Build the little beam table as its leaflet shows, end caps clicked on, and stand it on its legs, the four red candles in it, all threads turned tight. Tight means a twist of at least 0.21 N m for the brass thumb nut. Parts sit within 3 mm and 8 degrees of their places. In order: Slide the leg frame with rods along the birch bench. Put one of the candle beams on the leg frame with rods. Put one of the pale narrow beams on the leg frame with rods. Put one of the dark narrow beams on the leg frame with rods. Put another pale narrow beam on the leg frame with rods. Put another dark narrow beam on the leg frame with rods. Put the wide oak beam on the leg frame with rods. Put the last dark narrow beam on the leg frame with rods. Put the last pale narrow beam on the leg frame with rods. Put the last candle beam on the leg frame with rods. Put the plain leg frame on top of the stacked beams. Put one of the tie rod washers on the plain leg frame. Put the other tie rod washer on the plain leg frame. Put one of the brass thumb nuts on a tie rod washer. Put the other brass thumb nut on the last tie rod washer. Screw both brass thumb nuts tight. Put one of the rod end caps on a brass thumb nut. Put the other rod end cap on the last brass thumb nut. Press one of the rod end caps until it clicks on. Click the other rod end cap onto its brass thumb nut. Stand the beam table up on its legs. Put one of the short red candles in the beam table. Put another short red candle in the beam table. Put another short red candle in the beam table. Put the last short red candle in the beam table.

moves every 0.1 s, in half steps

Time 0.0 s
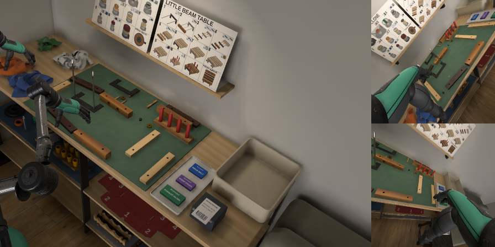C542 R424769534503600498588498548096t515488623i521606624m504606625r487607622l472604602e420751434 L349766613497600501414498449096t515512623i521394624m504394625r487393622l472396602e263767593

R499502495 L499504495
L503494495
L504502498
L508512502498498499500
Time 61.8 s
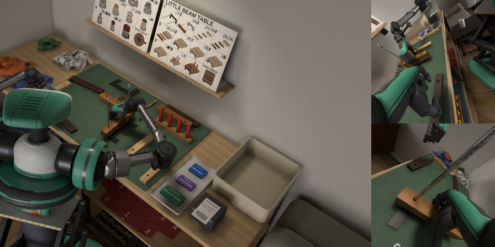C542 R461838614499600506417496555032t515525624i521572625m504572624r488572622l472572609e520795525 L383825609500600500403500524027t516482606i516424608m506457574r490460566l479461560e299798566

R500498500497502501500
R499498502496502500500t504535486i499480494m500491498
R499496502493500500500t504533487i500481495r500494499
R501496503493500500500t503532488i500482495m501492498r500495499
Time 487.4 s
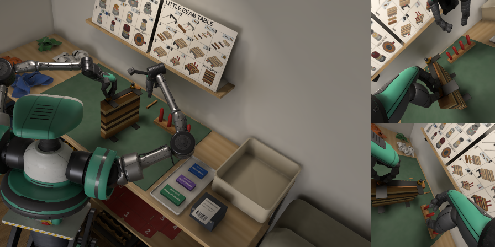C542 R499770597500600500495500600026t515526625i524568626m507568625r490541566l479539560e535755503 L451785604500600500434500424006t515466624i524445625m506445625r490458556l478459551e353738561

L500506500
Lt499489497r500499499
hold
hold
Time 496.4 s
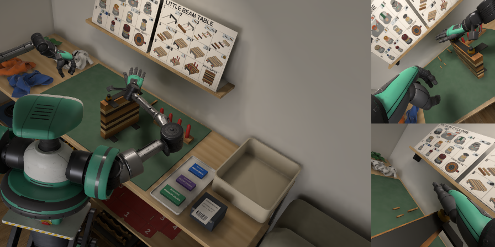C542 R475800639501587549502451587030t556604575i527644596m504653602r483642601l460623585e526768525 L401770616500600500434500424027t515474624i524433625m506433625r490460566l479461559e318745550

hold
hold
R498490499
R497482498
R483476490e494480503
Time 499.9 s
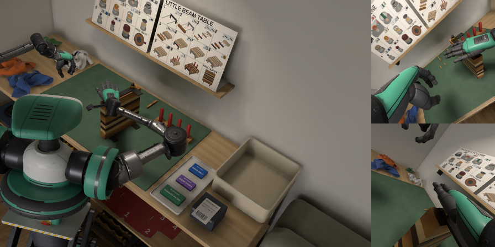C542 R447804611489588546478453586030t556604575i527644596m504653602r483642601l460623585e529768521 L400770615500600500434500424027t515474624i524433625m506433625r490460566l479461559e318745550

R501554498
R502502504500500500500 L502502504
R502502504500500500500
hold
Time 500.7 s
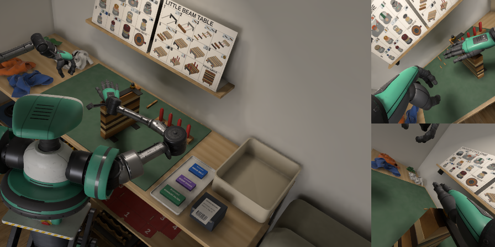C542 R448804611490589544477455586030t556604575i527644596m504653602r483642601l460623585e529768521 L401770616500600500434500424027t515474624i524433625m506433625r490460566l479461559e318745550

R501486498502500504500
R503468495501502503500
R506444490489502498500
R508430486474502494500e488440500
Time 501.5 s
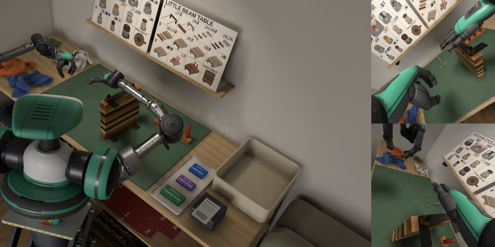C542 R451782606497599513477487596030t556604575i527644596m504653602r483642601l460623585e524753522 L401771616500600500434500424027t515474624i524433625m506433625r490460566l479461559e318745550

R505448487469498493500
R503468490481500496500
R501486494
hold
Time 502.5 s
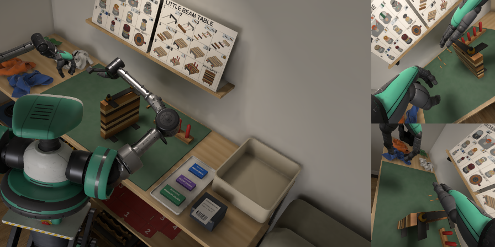C542 R451776604500600501476499597030t556604575i527643597m504653602r483642601l460623585e519748524 L401770616500600500434500424027t515474624i524433625m506433625r490460566l479461559e318745550

Rt523462524i498484516m501484514r501469518l501488510
Rt509432541i497470523m502470520r504421511l507451519
Rt471411544i497469520m502464518r507404473l516422496
Rt441417528m501469510r506432446l516431467
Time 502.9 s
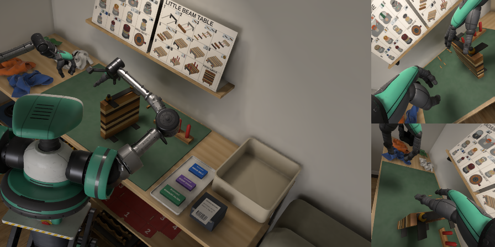C542 R451776604500600501476499597063t570542614i524616619m506625621r487565614l461573603e519748524 L401771616500600500434500424027t515474624i524433625m506433625r490460566l479461559e318745550

Rt448448510m500481504l518466457
Rt470474498m500492501l508494476
Rt488491497l501500492
Rl501500497
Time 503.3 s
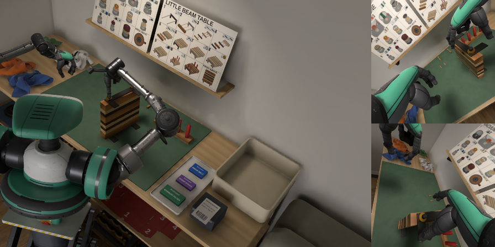C542 R451776604500600501476499597096t517490624i523606624m506607625r490540567l478538562e519748524 L401771616500600500434500424027t515474624i524433625m506433625r490460566l479461559e318745550

Rt498498499r500500499l501500498
Rl500500499
hold
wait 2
R500508500498500499500t500511502i500490502m500494500
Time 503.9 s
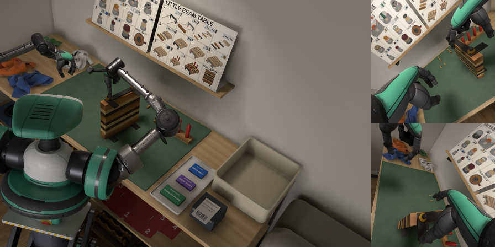C542 R451776604500600501476499597096t515488623i523606624m506607625r490540566l478539560e519748524 L401771616500600500434500424027t515474624i524433625m506433625r490460566l479461559e318745550

R500516500t500517502i500484502m500488500
R500522500498498499500t500516501i500485501m500488500
R501518498t500512500i500489500m500488500
Rt500511500i500490500m500488500
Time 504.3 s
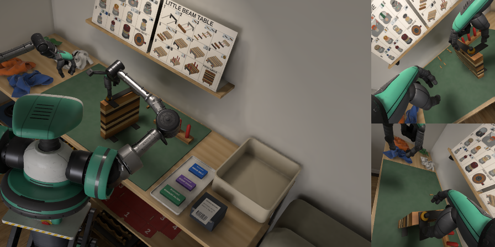C542 R452780604500600500475500597069t515506624i523588626m506592625r490540566l478539560e520750525 L401771616500600500434500424027t515474624i524433625m506433625r490460566l479461559e318745550

R501504498t500513500i500489500m500488500
R500504500t500514500i500489500m500488500
R500510500t500511500i500489500m500488500
R500520500t500509500i500488500m500488500
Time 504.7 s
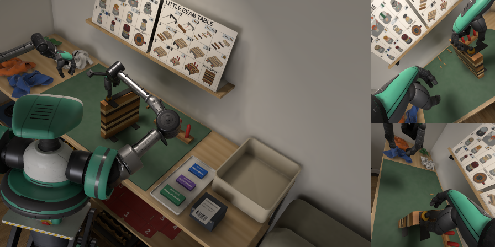C542 R452781604500600500475500597039t515521625i523574626m506576625r490540566l478539560e520750525 L401771616500600500434500424027t515474624i524433625m506433625r490460566l479461559e318745550

R500526500t500502500i500494500m500489500
R500522500t500503500i500495500m500495500
R500514500t500500499m500500499
Rt500506499i500495499m500499499r500501499l500500499
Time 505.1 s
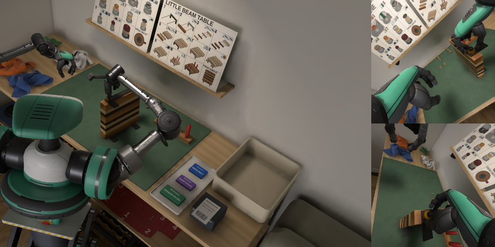C542 R452785604500600500475500597029t515524624i523568626m506570625r490540566l478539560e521752525 L401771616500600500434500424027t515474624i524433625m506433625r490460566l479461559e318745550

Rt500502500i500499500m500498500r500501500
Rt500502500i500499499m500499500
Rt500505499i500496499m500497500r500500498l501500498
Rt500503500i500495500m500497500r500499500l501500500
Rt500503501i500497501m500496501
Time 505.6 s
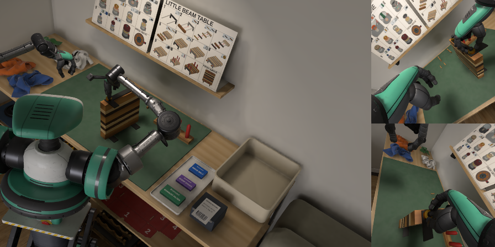C542 R452786604500600500475500597020t515530624i523563625m506567625r490540565l479539558e521752525 L401771616500600500434500424027t515474624i524433625m506432625r490460566l479461559e318745550

Rt500502501i500497501m500496501
Rt500503500i500495500m500496500r500500501l500500501
Rt500505500i500494500m500494500
Rt500505500i500494500m500494500
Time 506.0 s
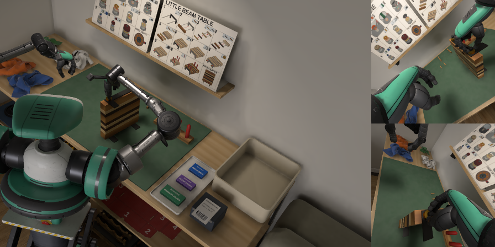C542 R452786604500600500475500597013t515532624i523558626m506561625r490540566l479539560e521752525 L401771616500600500434500424027t515474624i524433625m506432625r490460566l479461559e318745550

Rt500502500i500494500m500495500
Rt500499499i500499499m500494499
Rm500494500
Rt500504499i499495498m500499499
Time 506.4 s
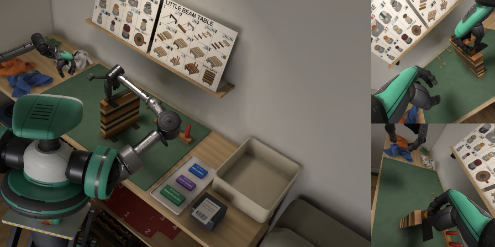C542 R451786604500600500475500597010t515532624i524557626m506556626r490540566l479539560e521752525 L401771616500600500434500424027t515474624i524433625m506432625r490460566l479461559e318745550

R501500498t500510498i499493499m500499499r500500499l500500499
Rr500500497l501500497
Rt500510497i499493498m500498498
Rm500497498r500500497
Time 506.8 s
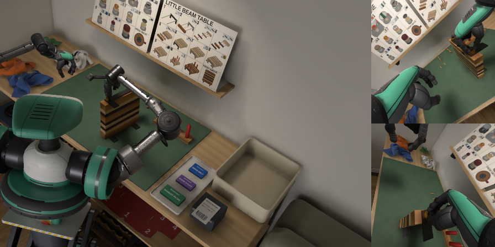C542 R451786604500600500475500597007t515534624i525555626m506556625r490540563l479539557e521752525 L401771616500600500434500424027t515474624i524433625m506433625r490460566l479461559e318745550

Rr500500497l501500497
hold
Rr500500497
Rt501510498r500500497l500500498
Ri498493498l500500498
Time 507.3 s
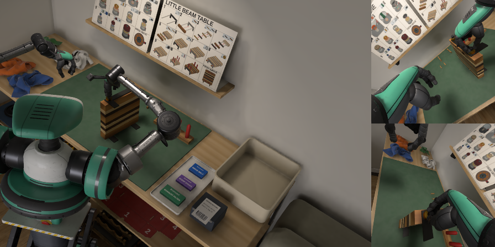C542 R452786604500600500475500597007t515534624i525555626m506556625r490540560l479539554e521752525 L401771616500600500434500424027t515474624i524433625m506433625r490460566l479461559e318745550

Rm500496499r500501497l500501498
Rt501510497i498492497
R500498500l500501499
R500496500t501511497r499501499l500501499
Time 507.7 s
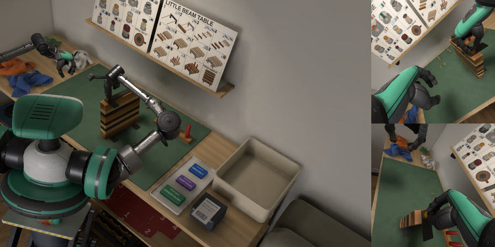C542 R452785604500600500475500597006t516534625i525555626m506556625r490540557l479540552e521752525 L401771616500600500434500424027t515474624i524433625m506432625r490460566l479461559e318745550

R500494500
R501492498r500501499l500501499
Rt501512496m500496498r500502499l500501499
Rt501513496i497492497
Ri497491497
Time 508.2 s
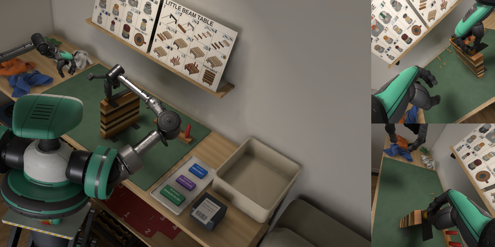C542 R452785604500600500475500597006t516534625i525555626m507556625r490543556l478542551e521752525 L401771616500600500434500424027t515474624i524433625m506433625r490460566l479461559e318745550

Rm499495497
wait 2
R500496500
R500498500
R500500500
Rt501507498i499495498m500498499
Rt500501500i500501500m500500501
Rt500499500m500501500
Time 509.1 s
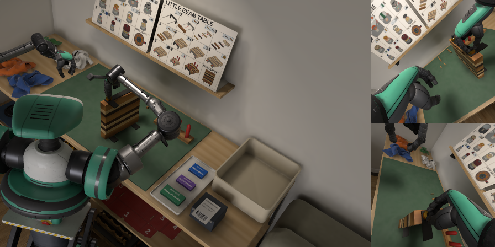C542 R452785604500600500475500597009t516533625i525557627m506556625r490543556l478542551e521752525 L401771616500600500434500424027t515474624i524433625m506432625r490460566l479461559e318745550

Rt500499500i500502500m500502500
Rt500498500i500502500m500503500
Rt500498500i500503500m500503500
Rt500493499i499510499m500508500r500500503l500499503
Ri499510499m500509500r500499504
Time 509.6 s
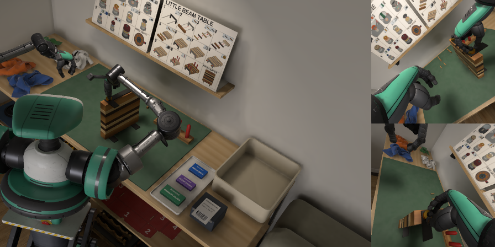C542 R452785604500600500475500597019t516528625i524563626m506562625r490542557l478541552e521752525 L401771616500600500434500424027t515474624i524433625m506433625r490460566l479461559e318745550

Rt500496499r500498507l501498506
Ri500503500l500499503
Rr500500503
Rt499501500r500500502l500500502
Ri500499500r500500502
hold
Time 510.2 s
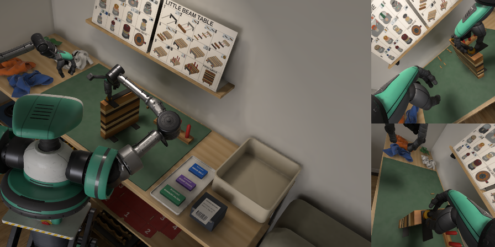C542 R452785604500600500475500597026t515526624i524568626m506567625r490541565l478540558e521752525 L401771616500600500434500424027t515474624i524433625m506433625r490460566l479461559e318745550

Rr500500502l500500502
hold
Rl501500501
R499498497
R499488497r500499500e497490498
R500474500e495484497
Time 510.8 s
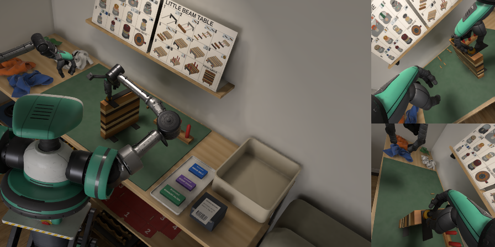C542 R452784604500600500475500597026t515526624i524567626m506567625r490540566l479540559e521751525 L401771616500600500434500424027t515474624i524433625m506433625r490460566l479461559e318745550

R502462501
R504456505
R518462517
R534470536
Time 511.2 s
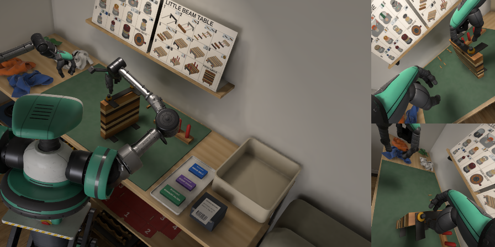C542 R454776606500600500475500597026t515526624i524567626m506567625r490540566l479540559e519749525 L401771616500600500434500424027t515474624i524433625m506433625r490460566l479461559e318744550

R555482560
R568490577
R576502584e485514521
R573512580500500500500e481512524
